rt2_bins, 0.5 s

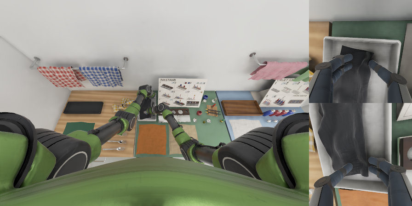R 456 47 35, 15 21 -97, 0 -98 -22, 37, tips 0 -28 145, 12 27 146, -12 27 146. L 636 59 34, 25 21 -95, 0 -98 -21, 38, tips 0 28 146, 12 -27 147, -12 -27 147. Base. Head 0 63. Camera 98 0 959, 46 0 -89, 0 -100 0

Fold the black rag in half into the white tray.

0 128 130 147 121 128 128 179 128 128 128 128 128 128 128 128 128 128 128 147 122 128 128 179 128 128 128 128 128 128 128 128 128 128 128 128 128 128
